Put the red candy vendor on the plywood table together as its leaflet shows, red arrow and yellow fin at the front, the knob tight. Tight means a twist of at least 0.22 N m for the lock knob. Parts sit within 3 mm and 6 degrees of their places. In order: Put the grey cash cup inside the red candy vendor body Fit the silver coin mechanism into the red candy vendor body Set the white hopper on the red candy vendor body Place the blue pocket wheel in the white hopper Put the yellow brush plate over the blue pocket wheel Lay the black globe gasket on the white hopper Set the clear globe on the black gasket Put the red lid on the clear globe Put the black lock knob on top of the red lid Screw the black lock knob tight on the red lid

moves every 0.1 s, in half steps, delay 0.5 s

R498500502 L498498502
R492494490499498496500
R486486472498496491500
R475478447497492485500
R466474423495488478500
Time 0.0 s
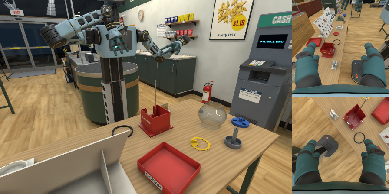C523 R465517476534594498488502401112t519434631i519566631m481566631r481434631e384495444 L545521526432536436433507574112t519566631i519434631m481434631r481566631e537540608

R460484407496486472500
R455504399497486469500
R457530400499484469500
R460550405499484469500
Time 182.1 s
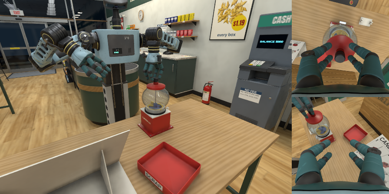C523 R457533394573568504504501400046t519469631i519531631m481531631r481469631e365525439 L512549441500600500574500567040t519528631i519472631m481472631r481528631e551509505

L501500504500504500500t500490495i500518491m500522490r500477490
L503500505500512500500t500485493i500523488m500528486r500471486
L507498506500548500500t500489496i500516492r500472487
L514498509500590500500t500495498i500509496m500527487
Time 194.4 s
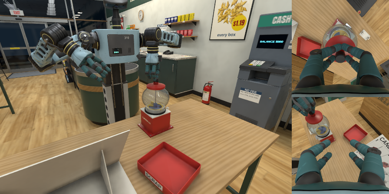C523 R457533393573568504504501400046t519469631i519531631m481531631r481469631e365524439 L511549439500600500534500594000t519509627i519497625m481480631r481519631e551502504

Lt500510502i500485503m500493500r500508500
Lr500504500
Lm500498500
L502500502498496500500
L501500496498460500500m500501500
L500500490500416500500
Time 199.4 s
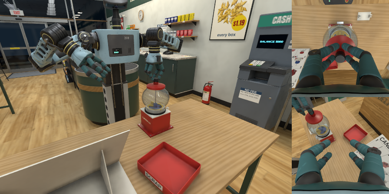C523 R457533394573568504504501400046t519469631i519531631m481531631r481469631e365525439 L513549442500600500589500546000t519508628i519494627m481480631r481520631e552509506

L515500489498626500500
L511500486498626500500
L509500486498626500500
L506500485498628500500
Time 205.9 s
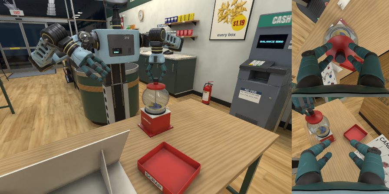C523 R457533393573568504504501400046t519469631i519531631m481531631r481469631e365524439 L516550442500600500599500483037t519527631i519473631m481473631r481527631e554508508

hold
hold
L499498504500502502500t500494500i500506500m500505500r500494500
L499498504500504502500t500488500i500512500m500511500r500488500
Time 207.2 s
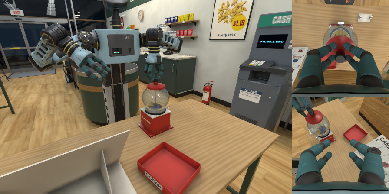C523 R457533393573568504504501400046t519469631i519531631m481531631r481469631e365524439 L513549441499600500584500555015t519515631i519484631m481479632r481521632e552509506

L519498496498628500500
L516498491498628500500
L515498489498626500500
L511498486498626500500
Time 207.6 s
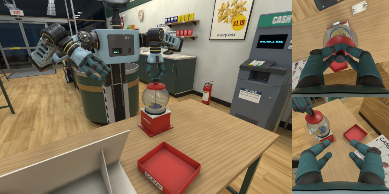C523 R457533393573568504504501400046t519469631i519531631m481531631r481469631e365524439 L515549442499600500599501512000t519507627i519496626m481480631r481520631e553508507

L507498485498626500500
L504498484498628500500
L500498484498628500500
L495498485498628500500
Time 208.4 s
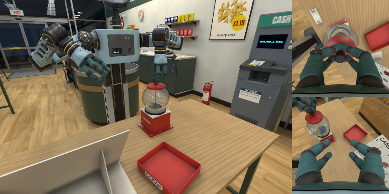C523 R457533393573568504504501400046t519469631i519531631m481531631r481469631e365524439 L520550438499600501509501400000t519507627i519496626m481480631r481520631e553505506

L480498497498628502500
L479498501498628500500
L480498506498626500500
L479498510498626500500
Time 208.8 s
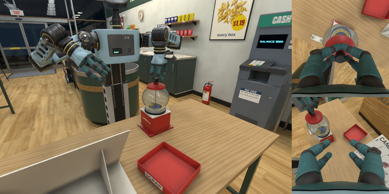C523 R457533393573568504504501400046t519469631i519531631m481531631r481469631e364524439 L519550434500600501427500431000t519507627i519496626m481481631r481520631e550504503

L482498514500626502500
L484498517500626502500
L487498520500626500500
L491498522500626500500
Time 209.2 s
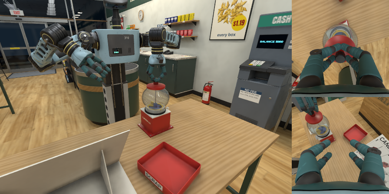C523 R457533393573568504504501400046t519469631i519531631m481531631r481469631e364524439 L515550433500600500400500495000t519507627i519496626m481480631r481519631e548503502

L495498523500628500500
L499498524500628500500
L501498523500620500500
L502498517500582500500
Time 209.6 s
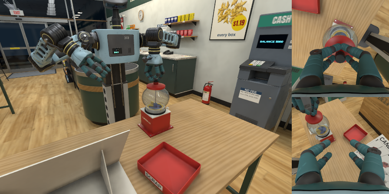C523 R457533393573568504504501400046t519469631i519531631m481531631r481469631e365524439 L512550434500600500434500575000t519507627i519496626m481480631r481519631e548503502

hold
hold
hold
hold
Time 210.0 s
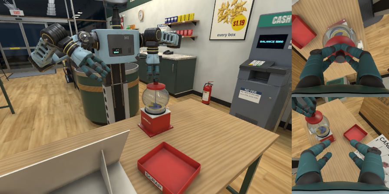C523 R457533393573568504504501400046t519469631i519531631m481531631r481469631e365524439 L510550437500600500499500600000t519507627i519496626m481480631r481519631e550502503

Li500512493m500528487
Lt500499499i500505497m500520491r500479491
Lt500511503i500489503m500505498r500495498
Lt500519504i500478505m500494500r500506500
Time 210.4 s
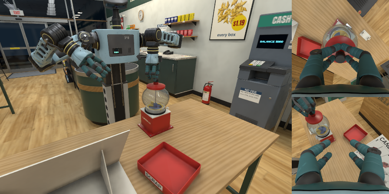C523 R457533393573568504504501400046t519469631i519531631m481531631r481469631e365524439 L511550439500600500534500594000t519507627i519496626m481480631r481519631e551502504

Lt500517504i500478505m500493500r500508500
Lm500493500r500508500
Lm500496500r500505500
Lm500499500r500501500
L502500502500494500500
L501498496500456500500
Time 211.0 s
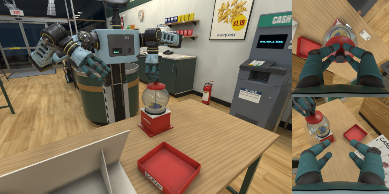C523 R457533393573568504504501400046t519469631i519531631m481531631r481469631e365524439 L511550439500600500534500594013t519517629i519488628m481478631r481521631e551502504

L498498489500412500500
L500498484500384500500
L504500482500376500500
L507500485500374500500
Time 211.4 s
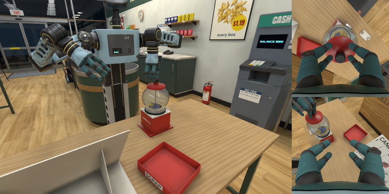C523 R457533393573568504504501400046t519469631i519531631m481531631r481469631e365524439 L511550439500600500534500594037t519527631i519473631m481472631r481528631e551502504

L511500488500372500500
L515498489500372500500
L518498492500372500500
L519498496498374500500
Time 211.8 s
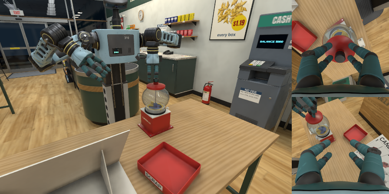C523 R457533393573568504504501400046t519469631i519531631m481531631r481469631e365524439 L511549436500600500481500598037t519527631i519473631m481473631r481527631e549502502

L520500501498374500500
L519498504500372500500
L521498507500372500500
L520498511500372500500e507512506
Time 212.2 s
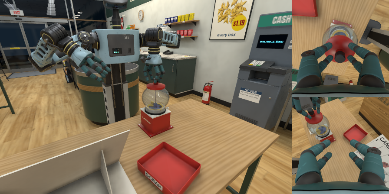C523 R457533393573568504504501400046t519469631i519531631m481531631r481469631e365524439 L512550434499600501422499562037t519527631i519473631m481473631r481527631e548502501

L517500514500374500500
L514500520502374500500
L510500521502374500500
L507500522502372500500
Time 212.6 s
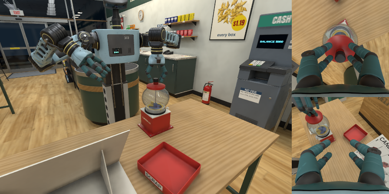C523 R457533393573568504504501400046t519469631i519531631m481531631r481469631e365524439 L516550433499600500401499486037t519527631i519473631m481473631r481527631e549503502

L503500523500372500500
L500498525500372500500
L497498524502372500500
L491498521502372500500
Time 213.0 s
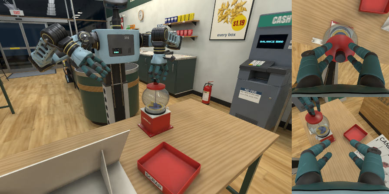C523 R457533393573568504504501400046t519469631i519531631m481531631r481469631e365524439 L519549435499600500442499419037t519527631i519473631m481473631r481527631e551505504

L488500518502372500500
L484500515502374500500
L483500512502374502500
L481498510502374502500
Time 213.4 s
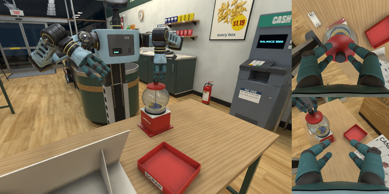C523 R457533393573568504504501400046t519469631i519531631m481531631r481469631e365524439 L520550438499600499519499402037t519527631i519473631m481473631r481527631e553506507

L480498506502372500500
L481498502502372500500
L482500498500380500500
L488500499500418500500
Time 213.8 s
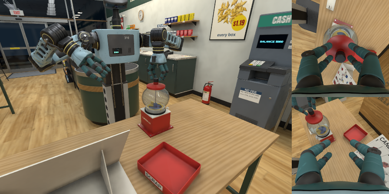C523 R457533393573568504504501400046t519469631i519531631m481531631r481469631e365524439 L518550441500600500584500446037t519527631i519473631m481473631r481527631e554507508

L494500501500460500500
hold
hold
hold
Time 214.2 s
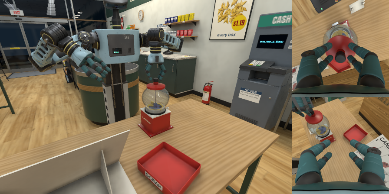C523 R457533394573568504504501400046t519469631i519531631m481531631r481469631e365524439 L514549442500600500597500523037t519527631i519473631m481473631r481527631e553509507

L502498502t500493500i500506500m500505500r500494500
L503498503498504500500t500487500i500512500m500511500r500488500
Li500512500m500511500r500488500
L503498505498504500500i500505500m500506500r500495500
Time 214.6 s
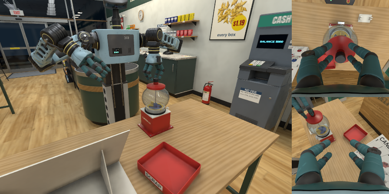C523 R457533393573568504504501400046t519469631i519531631m481531631r481469631e365524439 L512550441500600500582500557037t519527631i519473631m481473631r481527631e552509506

L501500504500504500500t500498499m500502499r500498499
L503500503500512500500t500496498i500506497m500509497r500491497
L507500506500548500500t500491496i500514494m500517494r500483494
L515500507500588500500t500487494i500521490m500525490r500475489
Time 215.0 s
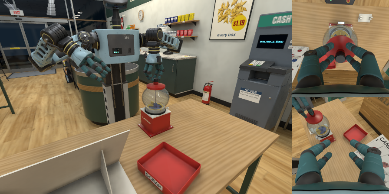C523 R457533393573568504504501400046t519469631i519531631m481531631r481469631e365524439 L513549441500600500583500556022t519518632i519480631m481478631r481521631e552509506

L519500506500614500500t500487493i500521489m500529487r500471486
L519500504500622500500t500492496i500513493m500527488r500472487
L520500501498624500500t500493496i500511494m500526488r500474488
L519500496498624500500t500494497i500510495m500525489r500475489
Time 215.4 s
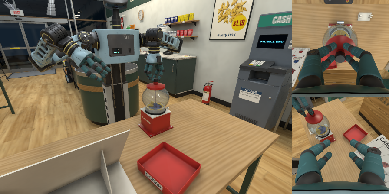C523 R457533393573568504504501400046t519469631i519531631m481531631r481469631e365524439 L513549442500600500589500546005t519510629i519489629m481479631r481520631e552509506

L518498494498624498500m500524490r500476489
L514498491498618498500
L510500494500582498500
hold
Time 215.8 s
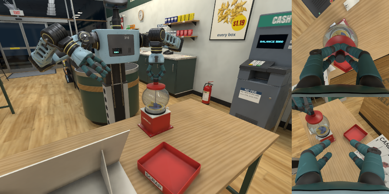C523 R457532394573568504504501400046t519469631i519531631m481531631r481469631e365524439 L516550442499600500599501483000t519506627i519495626m481480631r481519631e554508508

hold
L501498504498502500500
hold
hold
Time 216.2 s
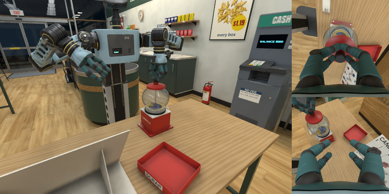C523 R457533393573568504504501400046t519469631i519531631m481531631r481469631e365524439 L519550440499600500560500420000t519506627i519495626m481480631r481519631e554507508

L502500502500516500500t500495498i500508496m500522491r500477491
L504500501500530498500t500489494i500517490m500531484r500468484
L504500499500542498500t500486492i500521486m500536480r500464479
L503500497500544500500i500521486m500536480r500463479
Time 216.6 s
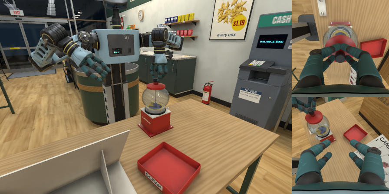C523 R457533393573568504504501400046t519469631i519531631m481531631r481469631e365524439 L519550440500600500552500415000t519506627i519495626m481480631r481520631e554506508

L503500497500544500500t500486492
L503500497498544500500
L503500497498544500500
L503500497498544500500
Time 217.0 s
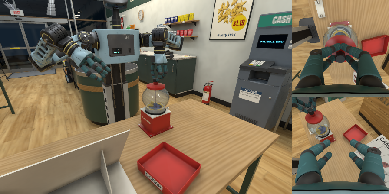C523 R457533393573568504504501400046t519469631i519531631m481531631r481469631e365524439 L520550439500600500542500409000t519506627i519495626m481480631r481520631e554506508

L501500496500544500500
L501500496500544500500
L500500498500544500500
L500500498498544500500
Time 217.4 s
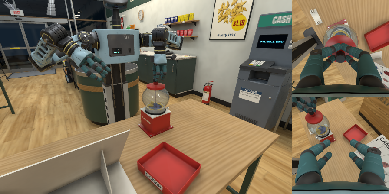C523 R457533393573568504504501400046t519469631i519531631m481531631r481469631e365524439 L520550438500600500515500401000t519506627i519496626m481481631r481519631e553505507

L498500498498544500500
L498500498498542500500
L498500498500542500500
L498500498500544500500
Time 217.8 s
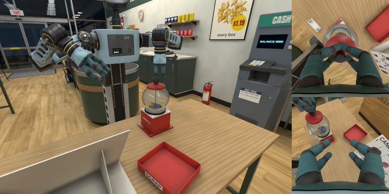C523 R457533393573568504504501400046t519469631i519531631m481531631r481469631e365524439 L520550437500600500487500401000t519506627i519496626m481481631r481520631e552505506

L497500497500544500500
L497500497498544500500
L496500499498544500500
L496500499498544500500
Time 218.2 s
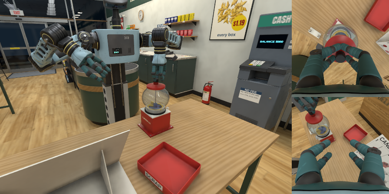C523 R457533393573568504504501400046t519469631i519531631m481531631r481469631e365524439 L520550436500600500461500408000t519506627i519496626m481481631r481520631e552505505

L496500499500544500500
L496500499500544500500
L496500501500544500500
L494500501498544500500
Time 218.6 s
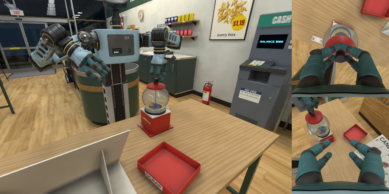C523 R457533393573568504504501400046t519469631i519531631m481531631r481469631e365524439 L519550434500600500437500423000t519506627i519496626m481481631r481520631e551504504

L494500501498544500500
L494500501500544500500
L494500501500544500500
L493500503500544500500
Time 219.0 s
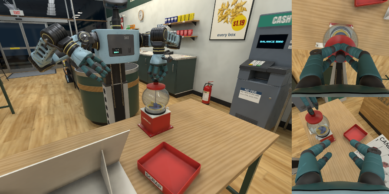C523 R457533393573568504504501400046t519469631i519531631m481531631r481469631e365524439 L518550433500600500418500443000t519506627i519496626m481481631r481520631e550504503

L493500503500544500500
L495500503500542502500
L495500503500534502500
L497500503498524500500
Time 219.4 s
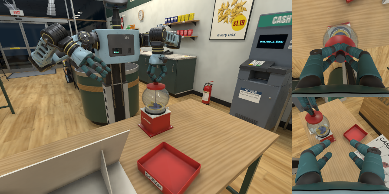C523 R457533394573568504504501400046t519469631i519531631m481531631r481469631e365524439 L517549433500600500405500468000t519506627i519496626m481481631r481520631e549503502

L497500503498518500500
L499500504500516500500
L499500504500514500500
L499500504500514500500
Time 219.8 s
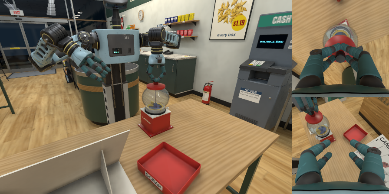C523 R457533393573568504504501400046t519469631i519531631m481531631r481469631e365524439 L516549433500600500400500494000t519506627i519496626m481481631r481520631e548503502

L499500504500514500500
L499500506500516500500
L499500506500516500500
L499500506498516500500
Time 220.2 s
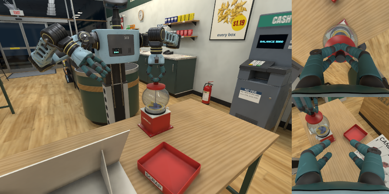C523 R457533393573568504504501400046t519469631i519531631m481531631r481469631e365524439 L515549433500600500400500506000t519506627i519496626m481481631r481520631e548503502

L499500504498516500500
L499500504500514502500
L499500506500516502500
L499500506500516500500
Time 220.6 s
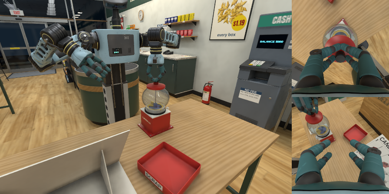C523 R457533393573568504504501400046t519469631i519531631m481531631r481469631e365524439 L515549433500600500401500515000t519506627i519496626m481481631r481519631e548503501

L499500506500516500500
L499500504500514500500
L499500506500516500500
L499500506498518500500
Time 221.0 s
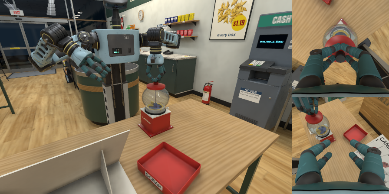C523 R457533394573568504504501400046t519469631i519531631m481531631r481469631e365524439 L514549433500600500403500524000t519506627i519496626m481481631r481519631e548503502

L501498504500496500500
hold
hold
hold
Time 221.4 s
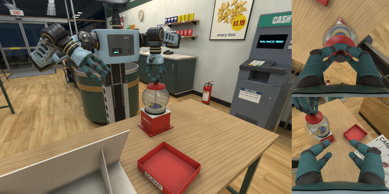C523 R457533393573568504504501400046t519469631i519531631m481531631r481469631e365524439 L514549433500600500406500533000t519506627i519496626m481481631r481519631e548503502

hold
L499500504498508500500
L499500506498518500500
L497500505498524500500
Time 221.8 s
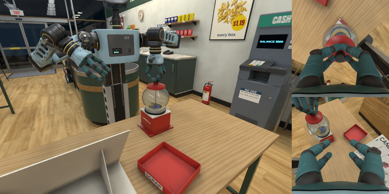C523 R457533393573568504504501400046t519469631i519531631m481531631r481469631e365524439 L514549433500600500405500532000t519506627i519496626m481481631r481519631e548503501

L497502505500524500500
L497502505500524500500
L497502505500524500500
L497500505500526500500
L497500505500526500500
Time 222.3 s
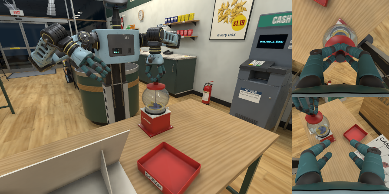C523 R457533393573568504504501400046t519469631i519531631m481531631r481469631e365524439 L513549433500600500408500538000t519506627i519496626m481481631r481519631e548503502

L497500505500526500500
L499500506500524500500
L499500506500524502500
L499500506500524502500
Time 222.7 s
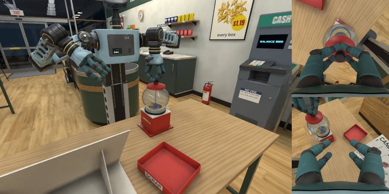C523 R457533393573568504504501400046t519469631i519531631m481531631r481469631e365524439 L513549433500600500413500549000t519506627i519496626m481481631r481519631e548502501

L499500506
L499500504498510500500
hold
hold
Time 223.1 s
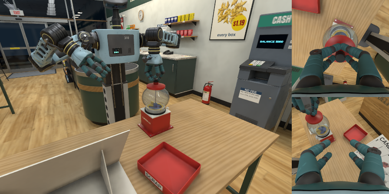C523 R457533393573568504504501400046t519469631i519531631m481531631r481469631e365524439 L512549434500600500422500562000t519506627i519496626m481481631r481519631e548502501

hold
Lt500489494i500517489m500532483r500467482
Lt500502500i500502498m500518493r500482492
Lt500517503i500484504m500499499r500501499
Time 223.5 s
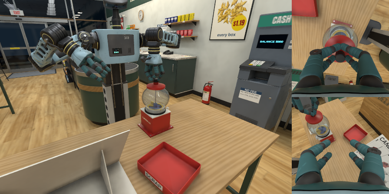C523 R457533393573568504504501400046t519469631i519531631m481531631r481469631e365524439 L512549434500600500428500570000t519506627i519496626m481481631r481519631e548502502

Lt500521504i500477505m500492500r500509500
Lm500491500r500509500
L501500504500500500500i500487502m500492501r500508501
Lt500503500m500496500r500503500
Lm500499500
hold
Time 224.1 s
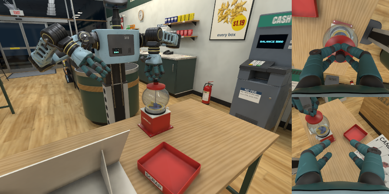C523 R457533393573568504504501400046t519469631i519531631m481531631r481469631e365524439 L512549434500600500429500570001t519511628i519493627m481480631r481520631e548502502

Lm500501500
hold
hold
L501474504t500510500i500490500m500490500r500510500
